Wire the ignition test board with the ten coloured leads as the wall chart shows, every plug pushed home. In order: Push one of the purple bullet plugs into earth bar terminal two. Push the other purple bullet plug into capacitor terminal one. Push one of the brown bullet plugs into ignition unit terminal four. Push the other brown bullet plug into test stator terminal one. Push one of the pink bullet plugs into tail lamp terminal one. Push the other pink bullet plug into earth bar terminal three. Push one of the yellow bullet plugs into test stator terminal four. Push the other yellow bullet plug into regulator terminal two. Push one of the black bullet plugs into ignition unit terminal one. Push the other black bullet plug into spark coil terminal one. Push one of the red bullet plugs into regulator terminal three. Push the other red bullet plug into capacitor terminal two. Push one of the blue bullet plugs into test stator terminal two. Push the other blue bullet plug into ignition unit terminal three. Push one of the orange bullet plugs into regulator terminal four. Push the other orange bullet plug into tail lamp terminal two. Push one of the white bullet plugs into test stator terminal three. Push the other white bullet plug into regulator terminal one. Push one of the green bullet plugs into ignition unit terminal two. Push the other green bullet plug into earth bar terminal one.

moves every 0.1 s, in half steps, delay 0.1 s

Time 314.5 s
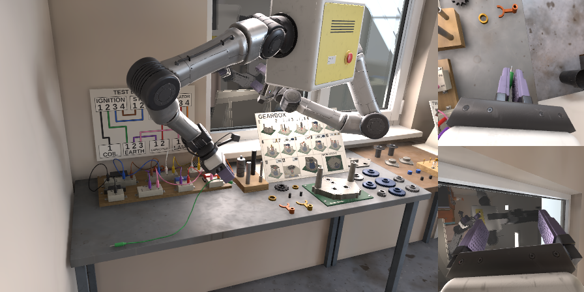C520 R540554613425452546510424436094e652594572 L512627519559581500500500400009e464538460

L384464549505536533500
L384472549507534532500
L383482547507534532500
L383488547509534533500
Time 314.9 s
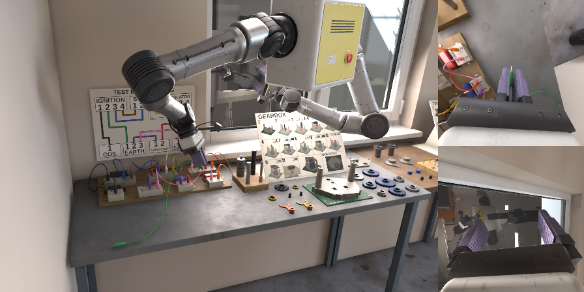C520 R540554613425452546510424436094e652594572 L487620529536593491475500403009e460535463

L381492548511534532500
L382494545513534532500
L380494546516534530500
L379496544518534529500
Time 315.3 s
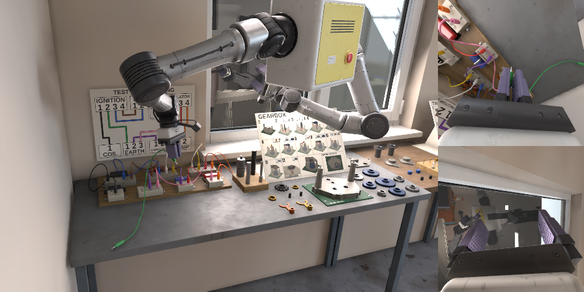C520 R540554613425452546510424436094e652594572 L462618539512599493452499412009e457536468

L378496543520534528500
L380496542522536527500
L380498542524536526500e490496516
L382504541525534526500
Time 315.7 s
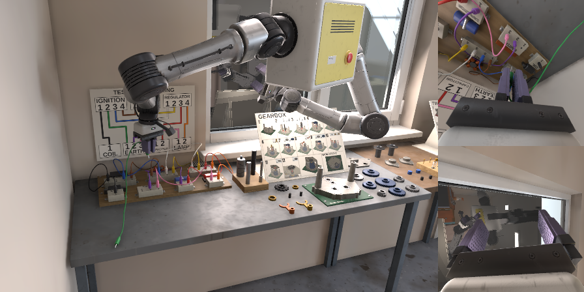C520 R540554613425452546510424436094e652594572 L437617548492599507431500427009e455537471

L382516541526534523500
L390532535527534520500
L406554527529534519500
L429576518530532517500
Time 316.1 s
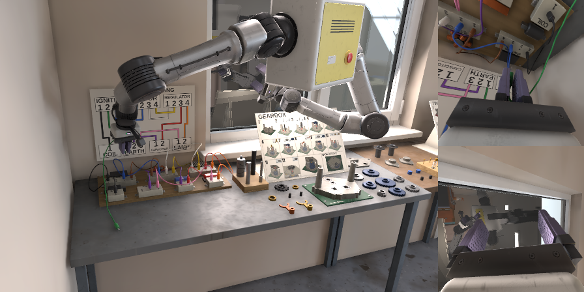C520 R540554613425452546510424436094e652594572 L413621556482594529416500446009e453539476

L458592509527528514500
L478596500523524511500
L491582495515516508500
L499560494507506505500
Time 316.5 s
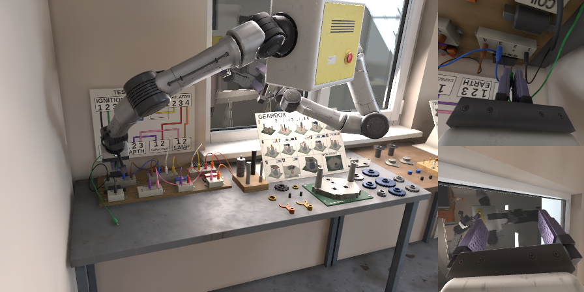C520 R540554613425452546510424436094e652594572 L405639558482585549407500464009e455550483

L501532497504502503500
L501512497
hold
hold
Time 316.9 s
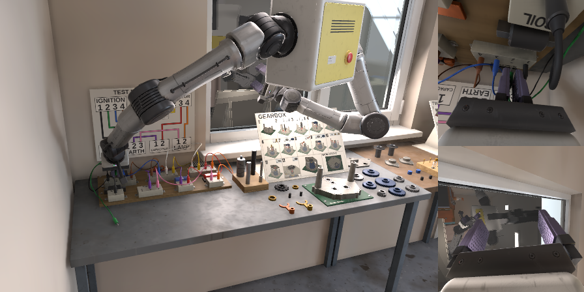C520 R540554613425452546510424436094e652594572 L405645557481584552406500466009e457556486

hold
L503506501
L503510501
L503512501502500499500
L500510500
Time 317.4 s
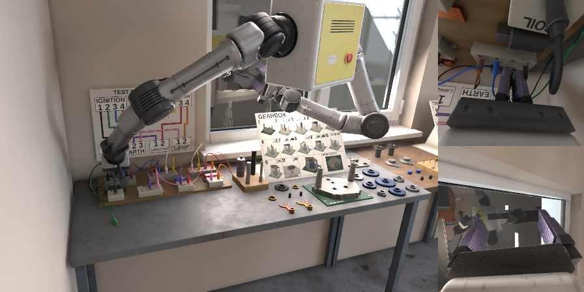C520 R540554613425452546510424436094e652594572 L405646557481584551406500466009e457557486

L500510500
L500508500
hold
L502504499
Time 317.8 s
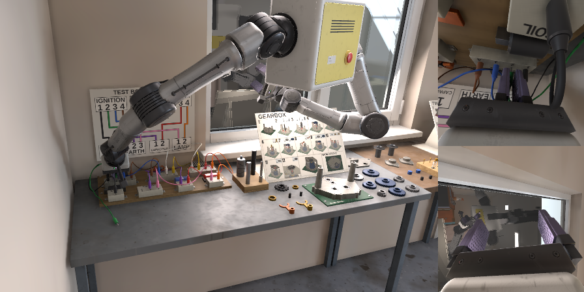C520 R540554613425452546510424436094e652594572 L405647557481583552406500466009e458558487

hold
hold
L502510499
L504514500
L504518500
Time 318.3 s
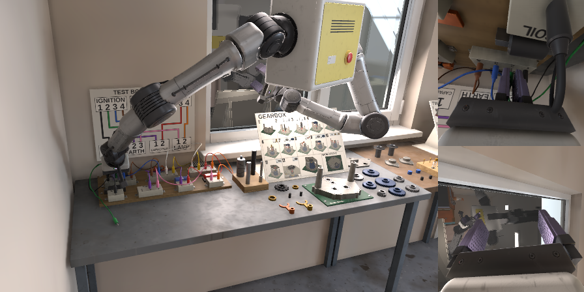C520 R540554613425452546510424436094e652594572 L405648557481583553406500466009e458559487

L506518499
L506520499
L506522499
L506520499
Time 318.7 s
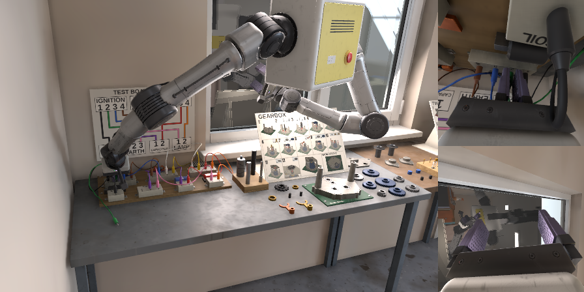C520 R540554613425452546510424436094e652594572 L405650557481583553406500466009e459560487

hold
hold
L504508500
L502502499496500497510
L502500499496500497508
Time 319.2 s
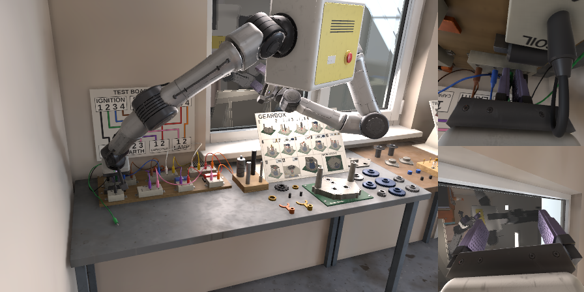C520 R540554613425452546510424436094e652594572 L405650557481583553406500466009e459561488

hold
hold
L500500500
hold
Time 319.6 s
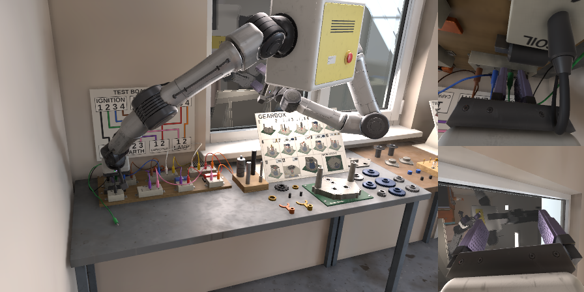C520 R540554613425452546510424436094e652594572 L405650557482584552406501466017e459560488

hold
hold
L502482495e491478486
L504458489
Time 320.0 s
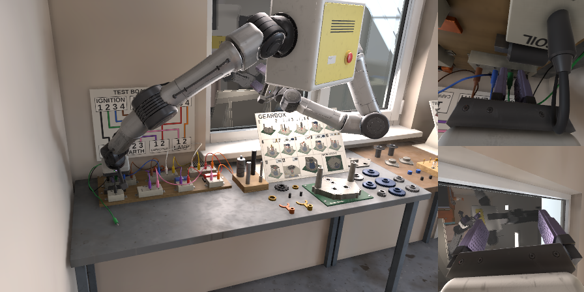C520 R540554613425452546510424436094e652594572 L405650557482584552406501466017e459560488

L502430481
L503412479
L503408479
L503418483
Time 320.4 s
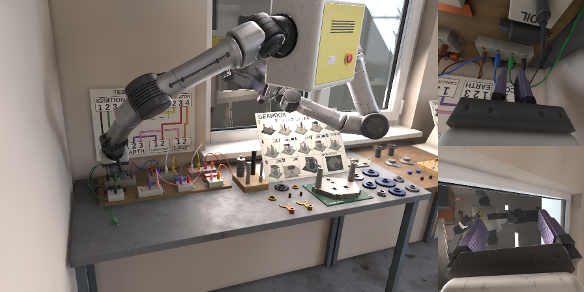C520 R540554613425452546510424436094e652594572 L406637554481584552406500466017e456549480

L500450491
hold
hold
hold
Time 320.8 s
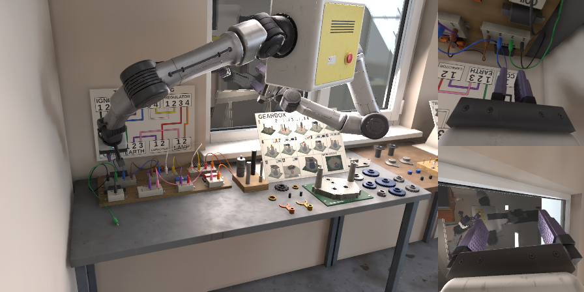C520 R540554613425452546510424436094e652594572 L406626551481584552406500466017e456542474

L500500500
R500506500 L500498500
R500516500e500514500 Le497500495
R500524500e499526498 Le498506492
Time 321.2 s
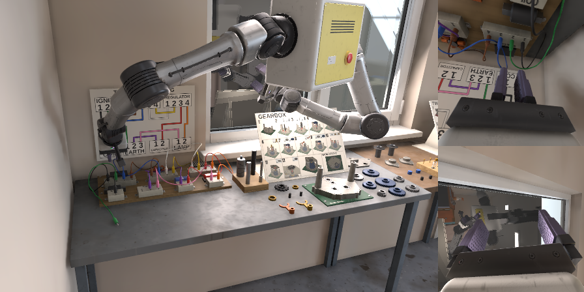C520 R540555613425452546510424436094e652594572 L406626552482584552406501466017e456542474

R500530500e498534496 Le499514489
R500530500e499532498 Le501514488
R500530500e500532500 Le501514488
R500524500e500526500 Le500512491
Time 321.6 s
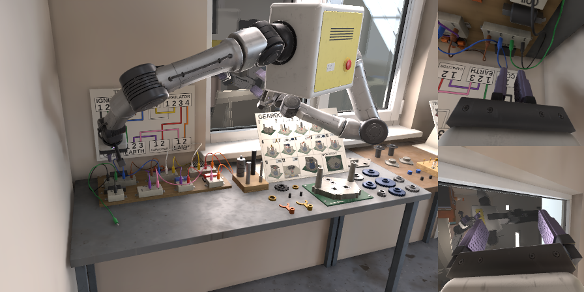C520 R540561613425452546510424436094e652600572 L406626551482584552406501466017e455544472

R500516500e500516500 L500502500
L500502500
hold
hold
